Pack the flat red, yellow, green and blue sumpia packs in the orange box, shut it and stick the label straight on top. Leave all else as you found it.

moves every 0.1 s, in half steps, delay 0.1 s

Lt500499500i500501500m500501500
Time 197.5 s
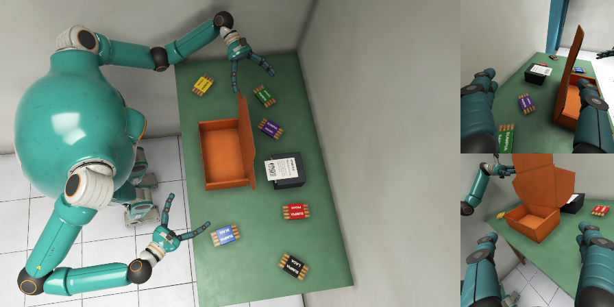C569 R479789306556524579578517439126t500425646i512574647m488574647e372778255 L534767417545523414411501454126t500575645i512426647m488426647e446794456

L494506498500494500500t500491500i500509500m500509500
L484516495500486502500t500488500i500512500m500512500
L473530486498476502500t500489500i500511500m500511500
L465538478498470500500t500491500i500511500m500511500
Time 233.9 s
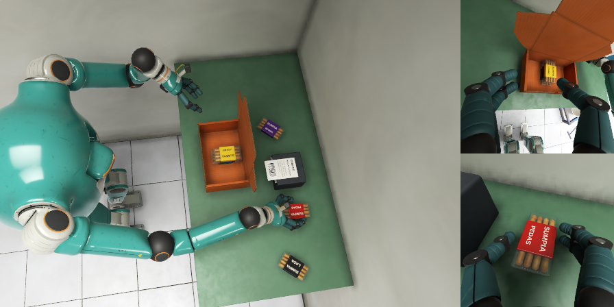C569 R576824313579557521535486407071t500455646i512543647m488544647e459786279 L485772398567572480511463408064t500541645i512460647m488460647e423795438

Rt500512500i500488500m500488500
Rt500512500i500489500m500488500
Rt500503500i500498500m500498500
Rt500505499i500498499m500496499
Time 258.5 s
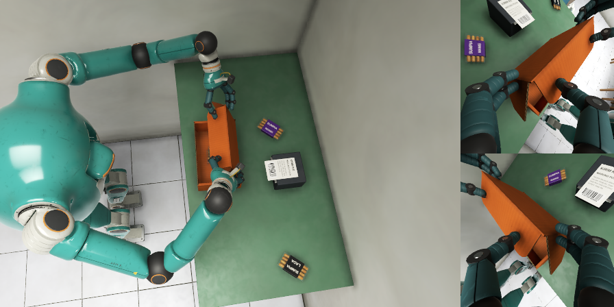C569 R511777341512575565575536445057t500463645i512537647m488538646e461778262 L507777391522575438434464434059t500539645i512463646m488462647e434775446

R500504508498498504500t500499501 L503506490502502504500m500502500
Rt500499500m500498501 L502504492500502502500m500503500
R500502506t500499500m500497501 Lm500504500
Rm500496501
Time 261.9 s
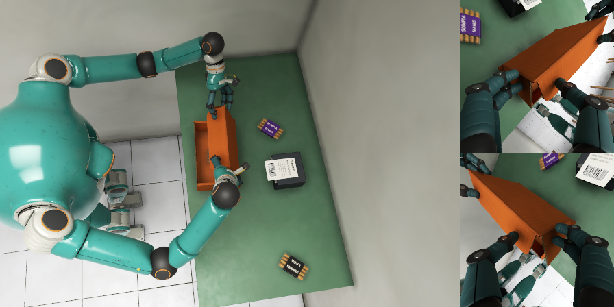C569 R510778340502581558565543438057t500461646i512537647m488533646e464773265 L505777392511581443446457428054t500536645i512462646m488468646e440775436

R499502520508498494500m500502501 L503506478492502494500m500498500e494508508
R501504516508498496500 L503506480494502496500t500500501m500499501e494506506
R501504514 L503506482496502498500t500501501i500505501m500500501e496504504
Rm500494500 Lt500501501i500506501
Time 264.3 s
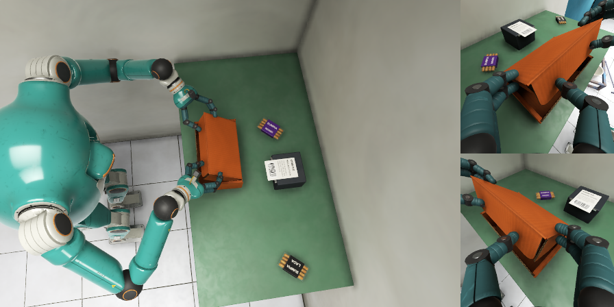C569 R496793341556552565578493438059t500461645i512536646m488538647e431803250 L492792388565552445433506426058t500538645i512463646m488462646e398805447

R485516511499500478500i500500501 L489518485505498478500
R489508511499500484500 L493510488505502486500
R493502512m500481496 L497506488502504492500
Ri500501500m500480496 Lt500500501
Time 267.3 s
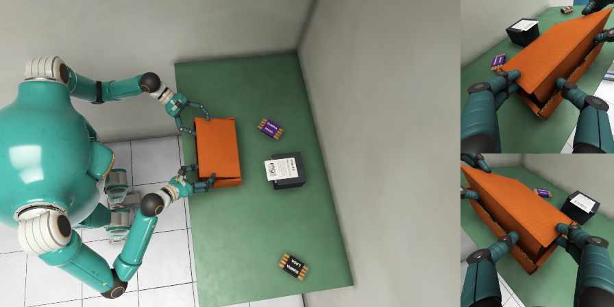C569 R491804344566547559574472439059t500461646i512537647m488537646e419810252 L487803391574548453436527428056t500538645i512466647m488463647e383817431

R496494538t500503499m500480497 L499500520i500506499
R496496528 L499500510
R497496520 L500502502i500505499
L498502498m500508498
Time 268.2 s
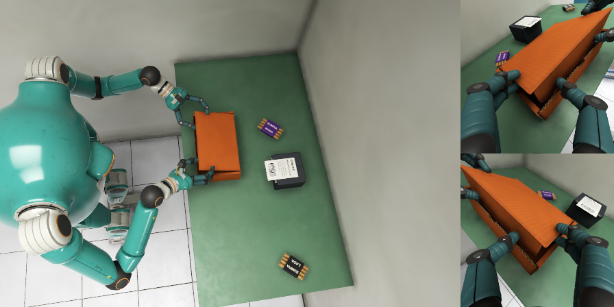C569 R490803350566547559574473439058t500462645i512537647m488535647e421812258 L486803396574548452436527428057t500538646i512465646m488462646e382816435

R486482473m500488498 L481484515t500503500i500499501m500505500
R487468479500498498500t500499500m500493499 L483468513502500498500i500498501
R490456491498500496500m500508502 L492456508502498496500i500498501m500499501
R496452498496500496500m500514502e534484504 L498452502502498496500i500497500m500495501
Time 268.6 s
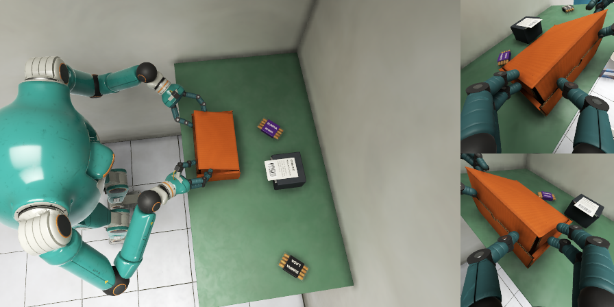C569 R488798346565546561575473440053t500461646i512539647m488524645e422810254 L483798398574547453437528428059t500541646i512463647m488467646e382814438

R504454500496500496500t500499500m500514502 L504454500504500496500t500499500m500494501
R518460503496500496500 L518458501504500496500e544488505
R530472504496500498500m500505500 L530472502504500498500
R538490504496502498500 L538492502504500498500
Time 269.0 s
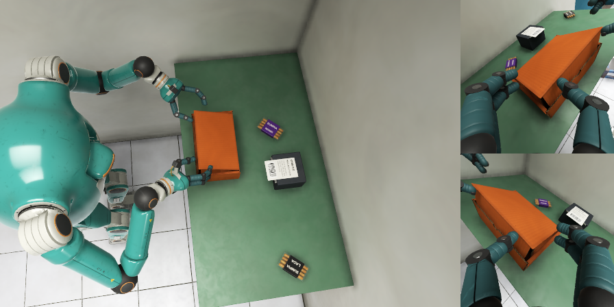C569 R489790346566546559575469441061t500460646i512539647m488537647e429807256 L485789399576547454438531428062t500541646i512461647m488462647e388813439

R536510504 L536512502504498498500
R524530503498500496500 L524528501502498496500
R510542501 L508540500
R498546500 L496548500
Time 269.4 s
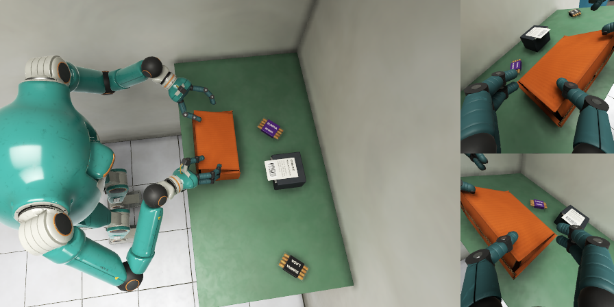C569 R496791347567546558574466441062t500460646i512539647m488539647e432806257 L492790399577547456439534429062t500541646i512461647m488461647e392812438

R492544502 L492548500502500500500t500501500
R492542500e472512492 L494546500
R496536500e480508491 L496538502
R500524500e486504495 L498524500
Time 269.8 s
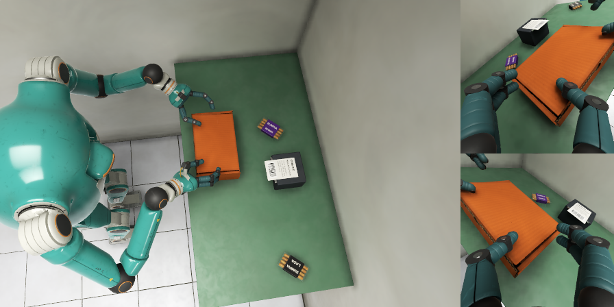C569 R495801347568546558573466441062t500460646i512539647m488539647e425809255 L491800399577547456439535429062t500540646i512461647m488461647e385815436

R500514500e492502500 L498514500t500502500
Re496500500
R500506500498502500500t500499500
Lt500505500
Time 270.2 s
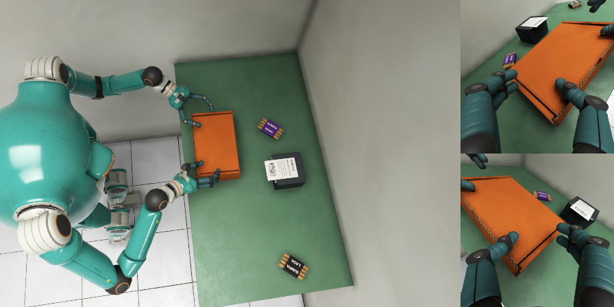C569 R495804347568545558573466441061t500461646i512539647m488539647e423810254 L490803399577546456439534429060t500538645i512461647m488461647e383815435

Rt500498500
R500496498t500505500i500494500m500494500 L498502502t500496501i500506500m500506500
R492468498t500512500i500488500m500488500 L492474502t500489501i500512500m500512500
R494440494494498496500i500488500m500488500 L488444501500498504500t500489501i500512500m500512500
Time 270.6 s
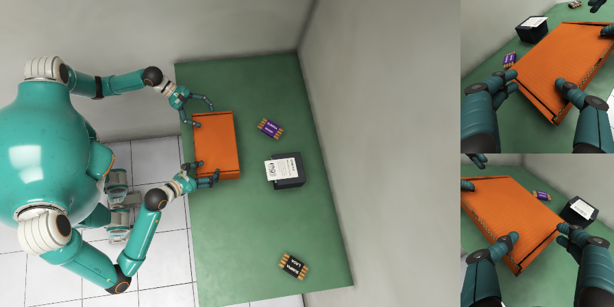C569 R494803347568546557573466441057t500463645i512537647m488537647e424810255 L490803399577547456439534428056t500536645i512463647m488463647e383815436

R515434487487496487500t500512500i500488500m500488500 L490426497489494511500t500488500i500512500m500513500
R541450478479494483500t500502500i500498500m500498500e561452478 L498436494483488519500t500492500i500512500m500512500
R574476474473492480500t500509497i500493498m500493498 L510460493479486523500t500494500i500505500m500506500
R596498472471490478500t500503500i500496500m500495500 L522482493477486525500t500495500i500505500m500506500
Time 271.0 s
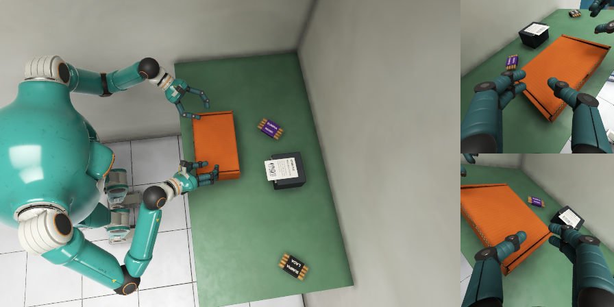C569 R500791343571545554571452448035t500474645i512526647m488526647e436801252 L489789398575550457441521422028t500523646i512477647m488478647e395812436

R600504472471488478500t500507499i500494499m500494499 L528496494476486527500t500497499i500502499m500503499
R596500470471488480500t500498502i500501501m500501501 L529500492476486527500t500498500i500501500
R594500463471488480500t500502500i500498500m500498500 L529502492477486525500i500503500
R588504463471488478500t500499501i500500501m500500501 L531502492477486525500i500502500
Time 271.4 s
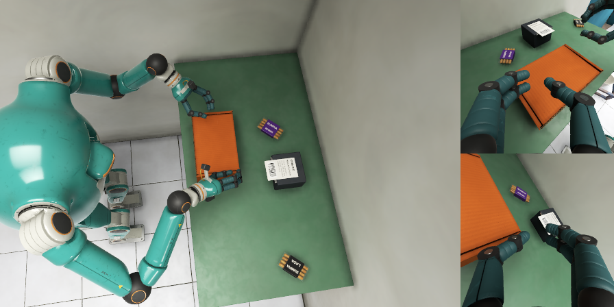C569 R519791338573546551566434465025t500479645i512521646m488521646e443792247 L494788397569556455447498415022t500520645i512480646m488482647e404810433

R577512478471488478500i500499500m500499500 L530502494477484525500
R566522508473488478500t500499500e531474516 L530500494477484525500
R551538545473488478500 L530502494478486527500
R538548564473488480500 L529502492478486527500
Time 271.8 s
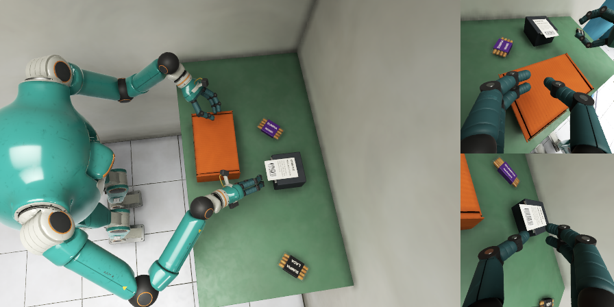C569 R539795334576544548555417490026t500478645i512521647m488521647e451783250 L501788395562561451461470413020t500519646i512482646m488482646e415806427

R527552558477492483500 L526506494477486525500
R518544539485494487500 L520508495479486521500
R507526518492496496500 L512510497483490517500
R502506506 L508508498489492511500
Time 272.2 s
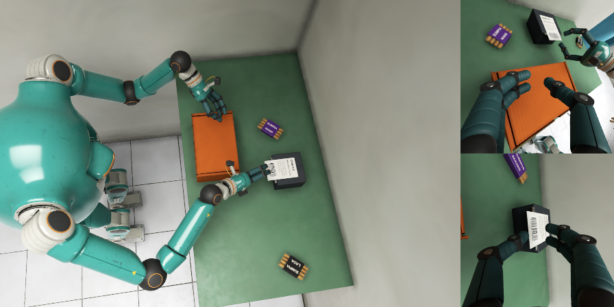C569 R544805345577543547546411505026t500478645i512521647m488521646e454786258 L506790393557563447475452416020t500519646i512482646m488482646e419805424

R500500502500500500500 L504508500494496508500
L502506500498498504500
hold
hold
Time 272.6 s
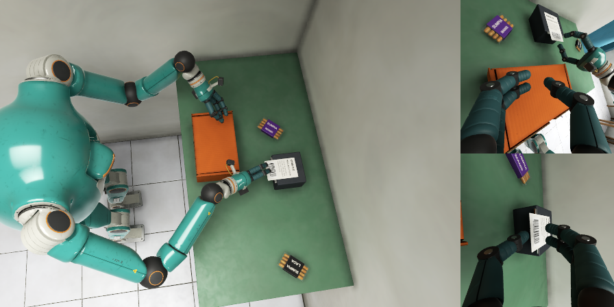C569 R544805346577543547545411507026t500478645i512521647m488521646e454786259 L507791393554564446482446418020t500519646i512482646m488482646e420804422

R508514502t500501500i500498500m500499500
R516524507t500504500i500495500m500495500
R521520511
R523508511t500504500i500495500m500495500
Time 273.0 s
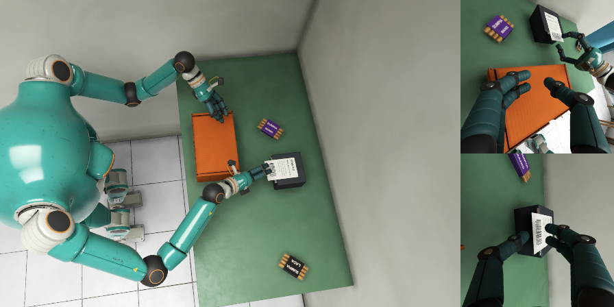C569 R546809347577543547546411506022t500480645i512518647m488519647e455787262 L507791393555564446482446418020t500519646i512482646m488482646e420804422

R516504507t500501500i500499500m500499500
Rt500504499i500496499m500497499
Rt500501500i500499500m500499500
Rt500504499i500496499m500496499
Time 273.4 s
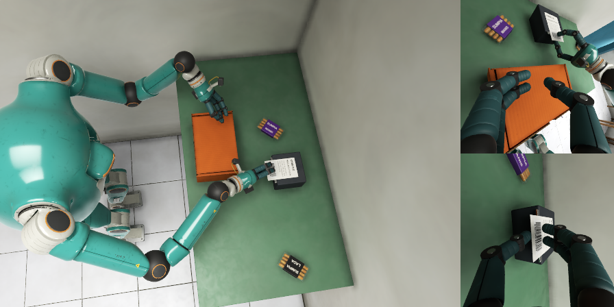C569 R549809348577543547545411506016t500482645i512515646m488516646e456786264 L507791393555564446482446418020t500519646i512482646m488482646e420804422

Rt500503501i500496501m500496501
Rt500503501
Rt500503501i500496501m500496501
Rt500505500i500494500m500495500
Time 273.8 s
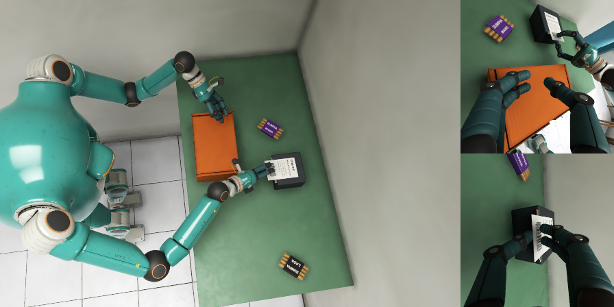C569 R549809348577543547545411506008t500486646i512511647m488512647e456786264 L507791393555564446482446418020t500519646i512482646m488482646e420804422

Rt500505500i500494500m500494500
Rt500505500m500494500
Ri500499499m500498499
Rt500504498i500497498m500496498
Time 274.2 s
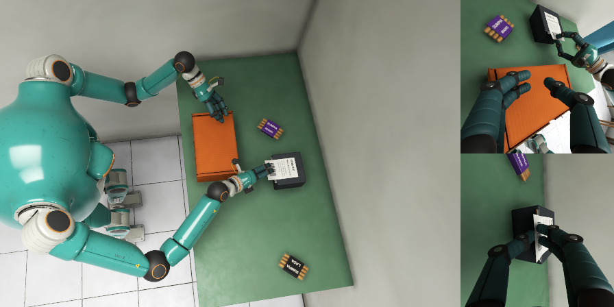C569 R549809348577543547545411506000t500490646i512506647m488508648e456786264 L507791393555564446482446418020t500519646i512482646m488482646e420804422

Rt500508496i500494497m500493496
Rt500510494i500492496m500490495
hold
Rt500510495i500492497m500490496
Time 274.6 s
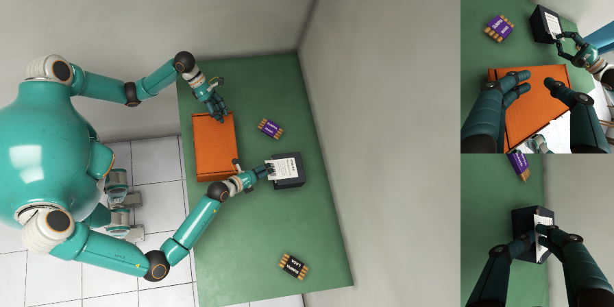C569 R549809348577543547545411506000t500492645i512505646m488508647e456786264 L507791393555564446482446418020t500519646i512482646m488482646e420804422

hold
hold
R492476498
R486450497500500496500
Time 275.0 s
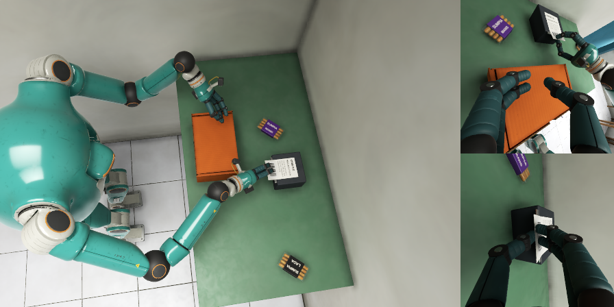C569 R549809348577543547545411506000t500492645i512505646m488507647e456786264 L507791393555564446482446418020t500519646i512482646m488482646e420804422

R478428495503500484500e495496478
R474420494506502474500e487506479
R468416502504502474500e485510485
R457420512503500478500t500505498i500494498m500495498
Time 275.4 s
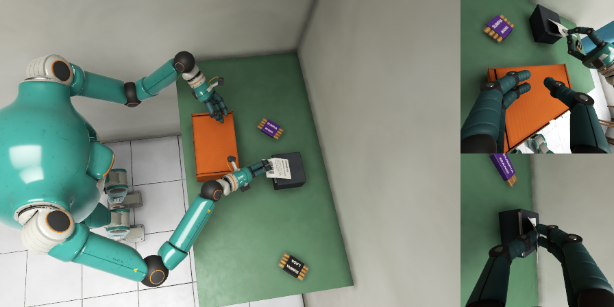C569 R545795347582534547536407505000t500493645i512505647m488506646e455786260 L507791393555564446482446418020t500519646i512482646m488482646e420804422

R434450528503500488500
R413480541502502496500i500494497
R405496549t500506497
R405502551500502500500e480538537
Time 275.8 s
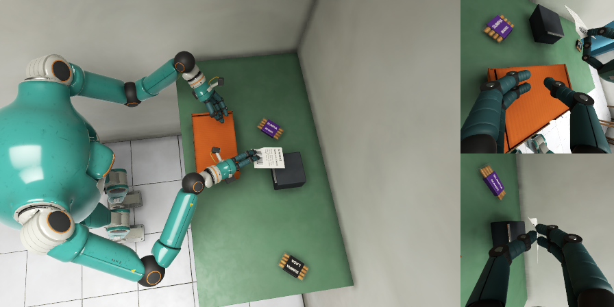C569 R531783353585524547526404503000t500492645i512505647m488506646e451791261 L507791393554564446482446418020t500519646i512482646m488482646e420804422

R407504549e482534541
R405504549500502500500e479534545
R405504549500502500500
R411506547
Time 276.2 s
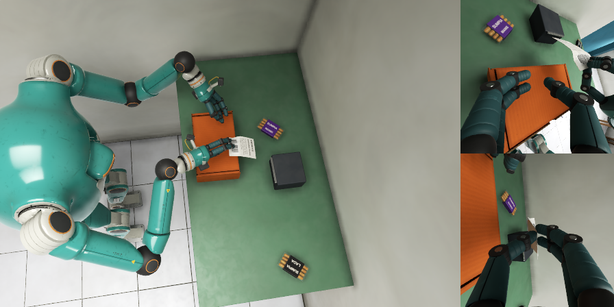C569 R507784365586524546526403502000t500492645i512505646m488506646e445801273 L507791393555564446482446418020t500519646i512482646m488482646e420804422

R430514538500502500500
R452518525
R473516514
R488508507
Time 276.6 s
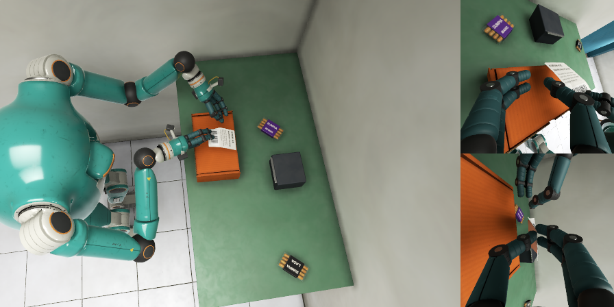C569 R494786372586524545526403502000t500492645i512505646m488506646e440806279 L507791393555564446482446418020t500519646i512482646m488482646e420804422

hold
R500502500
hold
hold
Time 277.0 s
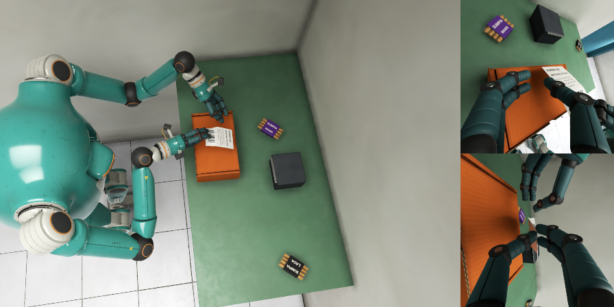C569 R493787373586524545526403502000t500492645i512505646m488506646e439807280 L507791393555564446482446418020t500519646i512482646m488482646e420804422

R496520508499498512500e504498504
R491540516499496522500e501500510 L500502498
R489546511496496530500e497502512 L503508490
R488546503496498534500e497502512 L507518482
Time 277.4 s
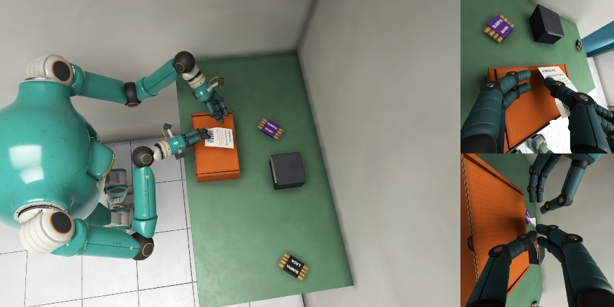C569 R491793375582534546536407504000t500492645i512505646m488506646e439807282 L507791393555564446482446418020t500519646i512482646m488482646e420805422

R490538499496500530500 L509522479
R494530500497500524500 L509524475
R498514500 L508518458
R498504500 L507516444
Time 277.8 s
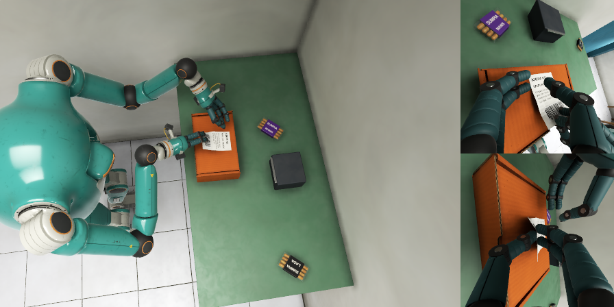C569 R489801375574550545553416506000t500492645i512505646m488506646e439807283 L509795388555564446482446418020t500519646i512482646m488482646e420806419

L505516442
L505518452
L504524468
L501526482
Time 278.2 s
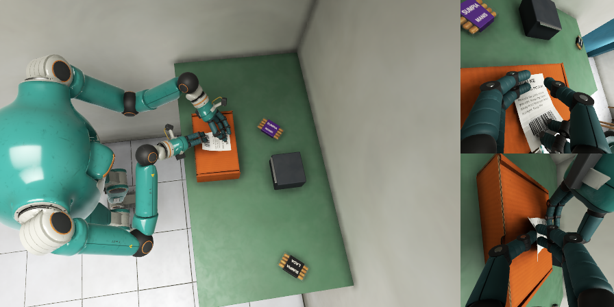C569 R489801375573551545554416506000t500492645i512505646m488506646e439807283 L510799377554564446482446418020t500519646i512482646m488482646e419807413

L500516492
L498510496
R500502500500500502500 Lm500496502
Lm500495503
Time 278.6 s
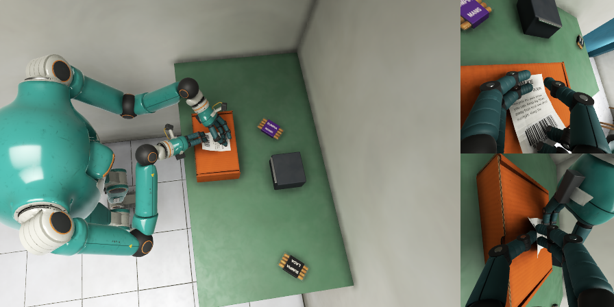C569 R489801375573551545554416506000t500492645i512505646m488506646e438807283 L510802374555564446482446418018t500519646i512482646m488486645e418808411

L500508498m500494503
Lm500493503
R502498500 L500512498m500492503
L500516498m500491503
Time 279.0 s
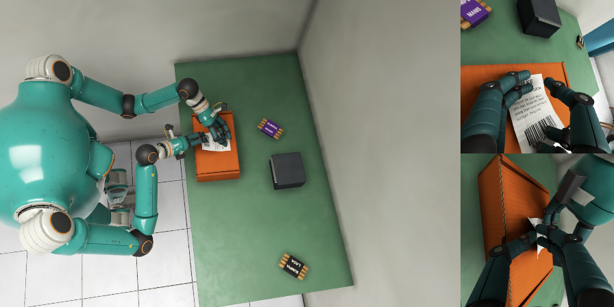C569 R489801375573551545555417506000t500492645i512505646m488506646e439807284 L510802374555564446482446418018t500519646i512482646m488486645e418808411

L500518498m500490504
L500516498m500488504
Lm500487504
Lm500485505
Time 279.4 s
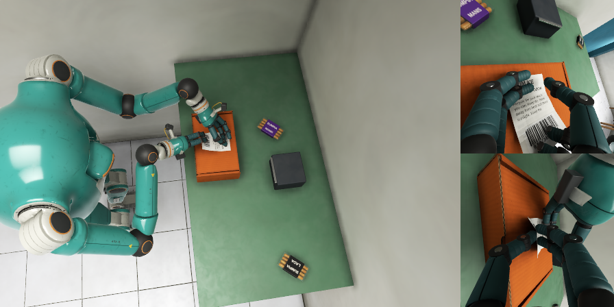C569 R489801375573551545555417506000t500492645i512505646m488506646e439807284 L510802375555564446481447417017t500519646i512482646m488488645e418808411

Rt500505498i500496498m500496498 Lm500484505
R500500500t500502499i500499499m500499499 Lm500483505
Rt500499500i500501500m500501500 Lm500482505
R498500500t500498500i500502500m500502500 Lm500481505
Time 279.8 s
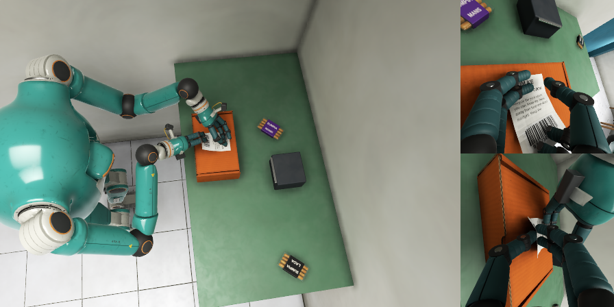C569 R489801375573551545555417506000t500492645i512505646m488506646e439807284 L510802374555564446481447417018t500519646i512482646m488487645e418808411

Rt500496500i500503500m500503500 Lm500480505
R498498500t500496500i500505500m500504500 Lm500479505
R496498500t500489500i500511500m500510500 Lm500478505
Rt500489499 Lm500478505
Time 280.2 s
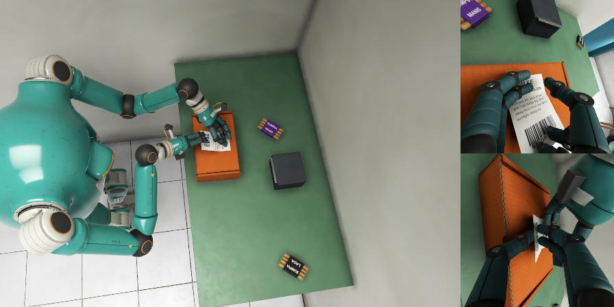C569 R489801375573551545555417506004t500488645i512508646m488509646e438807284 L510802374555564446481447418018t500519646i512482646m488486645e418808411

R496498500t500490499 Lm500477505
R494498500t500494499 Lm500476506
R492498500 Lm500475506
R490498499t500499499 Lm500474506
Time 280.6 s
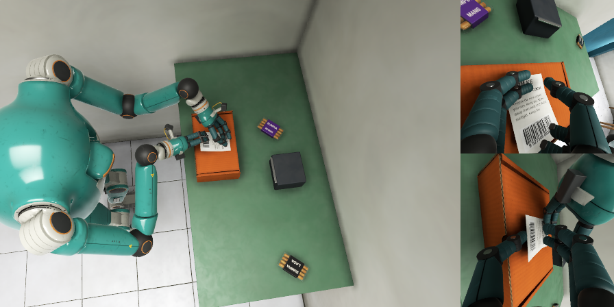C569 R489801374573551545555416506024t500476646i512517646m488517646e438807283 L510802374555564446481446418018t500519646i512482646m488486645e418808411

Rt500501499
R490500499t500502499 Lm500473505
Rt500503499 Lm500473505
R492498502 Lm500472505
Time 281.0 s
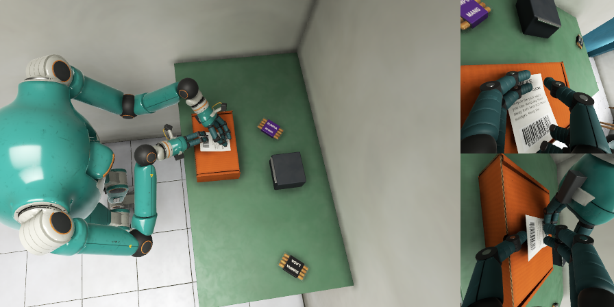C569 R488801374573551545554416506025t500476645i512518646m488518646e438808283 L510801374555564446481446418019t500519646i512482646m488485646e418808411

R492498502t500503499
R492498500t500503500 Lm500471505
R498500498t500503501
R500502500 Lm500471504
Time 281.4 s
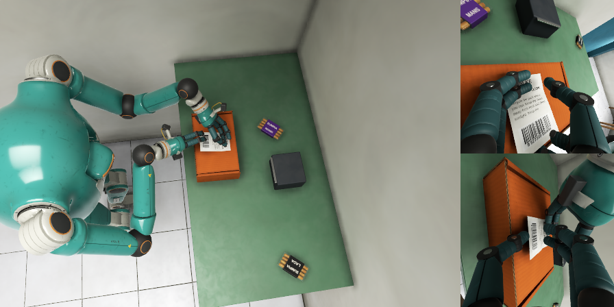C569 R486801374573551545555417506022t500479645i512518646m488518646e437808283 L510801374555563446481446418019t500519646i512482646m488484646e418808411

hold
R500502500 Lm500470504
R500500500
R500500500
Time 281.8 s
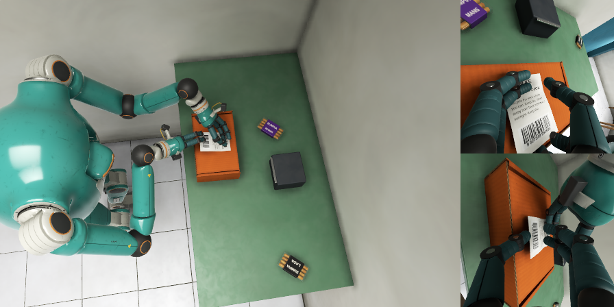C569 R486801374573551545555417506020t500481646i512518646m488518646e437808284 L510801374555563446481446418020t500519646i512482646m488483646e418808411

R500500500 Lm500470504
R498502500
R498502500
R498502500
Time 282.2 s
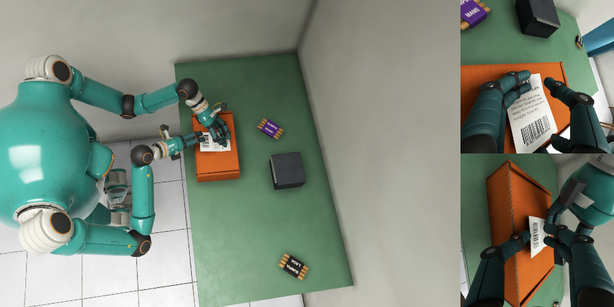C569 R485801374573551545555417506020t500481646i512518646m488518646e437808284 L510801374555563446481446418020t500519646i512482646m488483646e418808411

Lm500469504
hold
R502500500
hold
Lm500469504
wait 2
R504502500 Lm500468504
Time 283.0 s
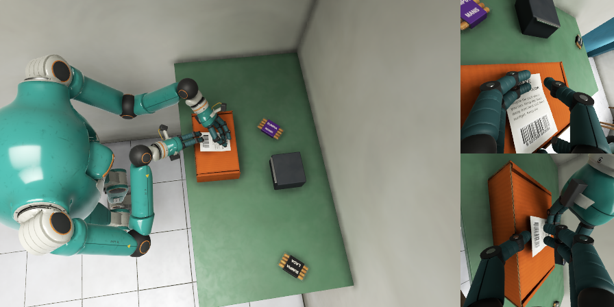C569 R484801374573551545555417506020t500481646i512518646m488518646e436808283 L510801374555563446481446418020t500519646i512482646m488483646e418808411

hold
R504504500
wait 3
R494500500
R482500497t500496500i500504500m500504500
